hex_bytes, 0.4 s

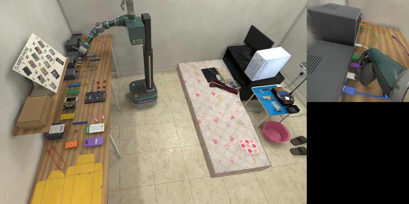R -888 1276 1661, -47 88 0, 2 1 100, 3, tips 14 35 106, 18 61 109, 6 45 63, -10 43 56, -22 42 51. Base. Camera 1305, -1 80 60, 100 1 0

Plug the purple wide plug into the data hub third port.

7B180C7EB804789782ED07C971386F7DC8E3882800800800800800800800800800800800800
